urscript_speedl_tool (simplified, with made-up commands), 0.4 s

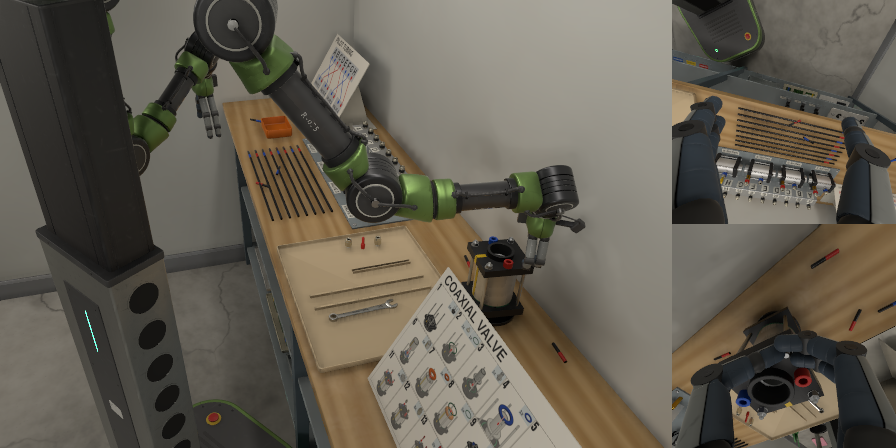R 430 751 989, 0 100 0, -24 0 -97, 0, tips 0 -8 129, 12 0 126, -12 13 131. L -360 644 1492, 0 100 0, -44 0 90, 126, tips 0 75 145, 12 -74 147, -12 -74 147. Base. Camera 1780, 0 55 83, 100 -1 0

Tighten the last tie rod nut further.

right: speedl(in_tool([0.002, 0.004, 0.000, -0.01, -0.01, 0.24]), a=5)
right: rq_move(255)
right: set_thumb([0.000, 0.000, 0.000])
right: set_index([0.000, 0.000, 0.000])
right: set_middle([0.000, 0.000, 0.000])
left: speedl(in_tool([0.000, 0.000, 0.000, 0.00, 0.00, 0.00]), a=5)
left: rq_move(0)
left: set_thumb([0.000, 0.000, 0.000])
left: set_index([0.000, 0.000, 0.000])
left: set_middle([0.000, 0.000, 0.000])
set_base([0.000, 0.000, 0.000])
